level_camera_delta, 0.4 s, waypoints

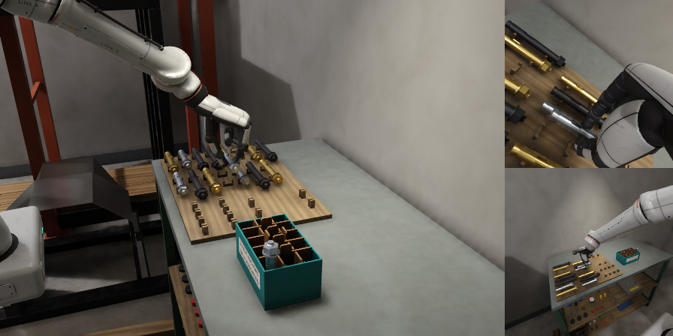R -71 467 1143, 2 100 0, 95 -1 31, 3, tips 21 49 176, 22 84 178, 9 64 89, -14 60 80, -31 59 72. Base. Camera 553, -1 40 92, 100 3 0

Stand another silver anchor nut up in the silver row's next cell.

R611499384495500498497t501514496i502488496m500500500r500500500l501500500 B500500500
